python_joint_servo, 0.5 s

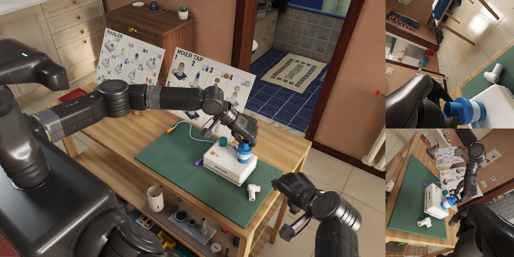R joints 38 88 -39 106 125 -47 -67, 431 -359 202, 34 11 -93, 39 88 25, 37, tips 15 11 125, 15 82 125, 7 43 74, -10 40 66, -22 39 60. L joints 86 -1 -87 56 82 -47 -28, 592 -149 166, 36 4 -93, -17 98 -2, 11, tips 12 -28 124, 15 -64 125, 7 -45 63, -10 -43 55, -22 -42 51. Torso joints 335. Base. Camera -96 -452 883, 59 46 -66, 61 -79 -1
right.servo_j([0.672, 1.528, -0.689, 1.850, 2.173, -0.814, -1.175])
right.gripper.move(0.037)
right.move_thumb(0.015, 0.011, 0.125)
right.move_index(0.015, 0.082, 0.125)
right.move_middle(0.007, 0.043, 0.074)
right.move_ring(-0.010, 0.040, 0.066)
right.move_little(-0.022, 0.039, 0.060)
left.servo_j([1.501, -0.024, -1.526, 0.984, 1.429, -0.812, -0.492])
left.gripper.move(0.011)
left.move_thumb(0.012, -0.028, 0.124)
left.move_index(0.015, -0.064, 0.125)
left.move_middle(0.007, -0.045, 0.063)
left.move_ring(-0.010, -0.043, 0.055)
left.move_little(-0.022, -0.042, 0.051)
torso.move(0.335)
base.move(0.000, 0.000, 0.000)

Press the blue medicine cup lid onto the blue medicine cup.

right.servo_j([0.673, 1.528, -0.688, 1.852, 2.171, -0.815, -1.171])
right.move_index(0.015, 0.083, 0.125)
right.move_middle(0.007, 0.044, 0.073)
right.move_little(-0.021, 0.039, 0.060)
left.servo_j([1.513, -0.022, -1.530, 0.998, 1.411, -0.826, -0.443])
left.gripper.move(0.000)
left.move_thumb(0.019, -0.063, 0.109)
left.move_index(0.022, -0.029, 0.108)
left.move_little(-0.021, -0.042, 0.051)
